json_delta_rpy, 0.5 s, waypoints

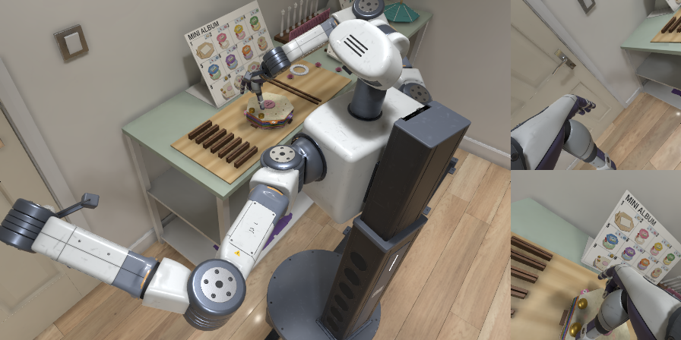R 550 -32 111, 0 0 -100, 100 5 0, 72, tips 15 -12 123, 15 106 123, 6 43 75, -10 40 66, -22 39 60. L 229 703 223, 0 0 -100, -100 0 0, 96, tips 15 12 123, 21 -106 124, 4 -106 125, -13 -107 122, -28 -104 102. Base. Camera -375 632 925, 56 -41 -72, -58 -81 1

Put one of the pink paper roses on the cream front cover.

{"right": {"position": {"x": 22.5, "y": -46.9, "z": -0.9}, "rotation": {"roll": 0.0, "pitch": 0.0, "yaw": -1.3}, "grip": 0.40, "thumb": {"thumb_x": 0.2, "thumb_y": 21.2, "thumb_z": -5.3}, "index": {"index_x": 1.0, "index_y": -28.0, "index_z": -15.5}, "middle": {"middle_x": -0.6, "middle_y": 0.3, "middle_z": 0.6}, "ring": {"ring_x": 0.0, "ring_y": -0.1, "ring_z": 0.0}, "little": {"little_x": 0.9, "little_y": -0.1, "little_z": -0.4}}, "base": {"forward": 0.0, "left": -0.1, "turn_left": 0.0}}
